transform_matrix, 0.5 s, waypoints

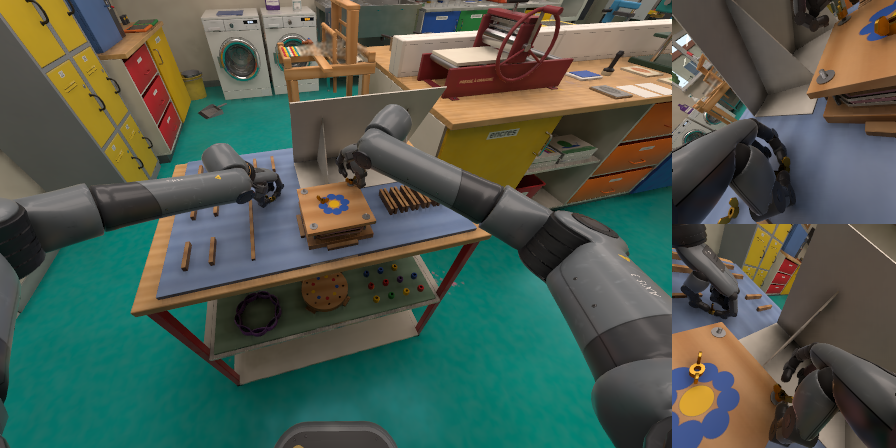R 704 -50 86, 0 0 -100, 89 46 0, 16, tips 17 23 107, 26 69 109, 6 43 72, -13 40 64. L 706 192 11, 4 5 -100, -90 43 -2, 1, tips 18 -33 107, 25 -57 107, 6 -45 63, -14 -42 56. Base. Head 0 47. Camera 130 -1 522, 68 -1 -73, -1 -100 0
right matrix: -0.456 0.890 0.001 0.704 0.890 0.456 0.000 -0.050 0.000 0.001 -1.000 0.086; gripper: 0.016; thumb: 0.017 0.023 0.107; index: 0.026 0.069 0.109; middle: 0.006 0.043 0.072; ring: -0.013 0.040 0.064
left matrix: -0.427 -0.903 0.043 0.706 -0.902 0.429 0.048 0.192 -0.062 -0.018 -0.998 0.011; gripper: 0.001; thumb: 0.018 -0.033 0.107; index: 0.025 -0.057 0.107; middle: 0.006 -0.045 0.063; ring: -0.014 -0.042 0.056
base: 0.000 0.000 0.000
head: -0.009 0.819

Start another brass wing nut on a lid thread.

right matrix: -0.448 0.894 0.000 0.702 0.894 0.448 0.000 -0.048 0.000 0.001 -1.000 0.099; middle: 0.006 0.044 0.074; ring: -0.013 0.040 0.066
left matrix: -0.427 -0.903 0.042 0.706 -0.902 0.428 0.048 0.192 -0.062 -0.017 -0.998 0.009; gripper: 0.000; thumb: 0.020 -0.041 0.105; index: 0.024 -0.048 0.102; middle: 0.006 -0.045 0.064; ring: -0.013 -0.042 0.057
head: -0.006 0.819
